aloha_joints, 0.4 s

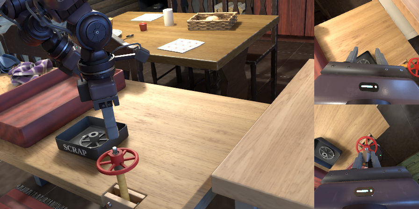R joints -36 140 43 128 -61 26 -163, 387 -188 973, 0 -1 -100, -49 -87 0, 26. L joints 96 37 -89 118 -69 -27 -37, 521 29 988, 59 -26 -77, -40 -92 0, 52. Torso joints 683. Base. Camera 61 -752 1332, 56 70 -44, 73 -67 -13
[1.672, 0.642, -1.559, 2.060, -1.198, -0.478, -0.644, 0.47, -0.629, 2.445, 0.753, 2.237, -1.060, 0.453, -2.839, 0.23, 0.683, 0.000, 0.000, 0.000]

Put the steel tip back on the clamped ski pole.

[1.672, 0.650, -1.560, 2.054, -1.201, -0.482, -0.641, 0.47, -0.697, 2.463, 0.725, 2.246, -1.008, 0.372, -2.817, 0.00, 0.683, 0.000, 0.000, 0.000]
